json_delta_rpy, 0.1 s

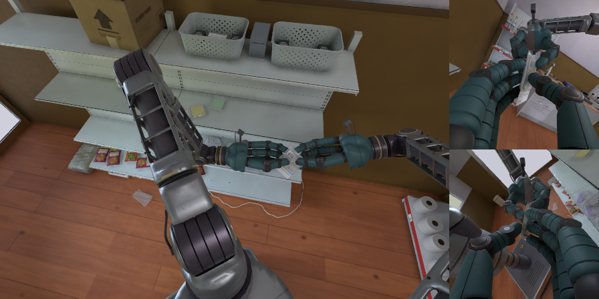R 517 309 258, -77 51 -39, 64 52 -57, 9, tips 0 -18 231, 37 15 235, 0 19 234, -37 18 235. L 469 368 219, 78 -62 11, -57 -63 52, 7, tips 0 24 231, 37 -9 233, 0 -12 234, -37 -11 234. Camera 13 67 1025, 29 48 -83, 86 -51 0

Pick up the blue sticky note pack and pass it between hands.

{"right": {"grip": 0.00}, "left": {"position": {"x": -0.3, "y": 1.5, "z": 0.3}, "grip": 0.03, "thumb": {"thumb_x": 0.0, "thumb_y": 4.1, "thumb_z": 1.1}, "index": {"index_x": 0.0, "index_y": -2.0, "index_z": 0.0}, "middle": {"middle_x": 0.0, "middle_y": -3.0, "middle_z": 1.0}, "ring": {"ring_x": 0.0, "ring_y": -1.9, "ring_z": 0.2}}}
